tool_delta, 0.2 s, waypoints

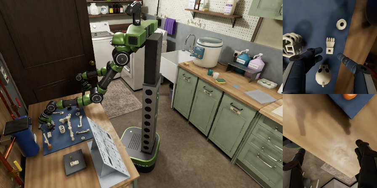R -544 1008 1445, 0 100 0, -96 0 28, 126, tips 0 -75 146, 12 74 147, -12 74 147. L -752 1008 951, -8 100 -4, -86 -8 -50, 37, tips 0 27 145, 12 -27 147, -12 -27 147. Base. Camera 1069, 1 55 83, 100 -2 0

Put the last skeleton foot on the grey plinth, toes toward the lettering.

R500500499500500500500 L500500516500500500501t500500500i500500500m500500500 B500501500
